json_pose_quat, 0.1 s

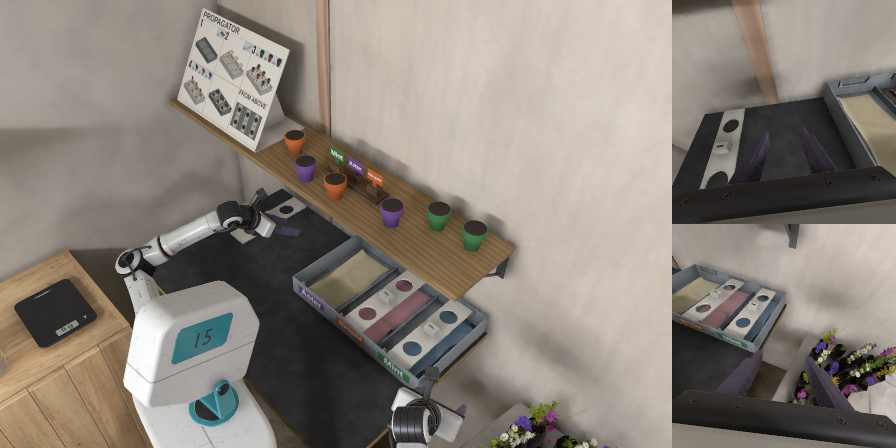R 483 -251 1058, 65 28 -71, 39 -92 -1, 77. L 547 493 987, 75 10 -65, 14 -99 1, 54. Base. Camera -77 -660 2153, 43 61 -66, 82 -57 -1
{"right": {"position": [0.483, -0.251, 1.058], "rotation": [0.078, -0.906, -0.180, -0.376], "gripper": 0.077}, "left": {"position": [0.547, 0.493, 0.987], "rotation": [0.027, -0.906, -0.064, -0.418], "gripper": 0.054}, "base": [0.000, 0.000, 0.000]}

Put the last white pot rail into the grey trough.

{"right": {"rotation": [0.077, -0.906, -0.180, -0.376]}, "left": {"position": [0.542, 0.544, 0.983], "rotation": [0.028, -0.905, -0.065, -0.419]}}
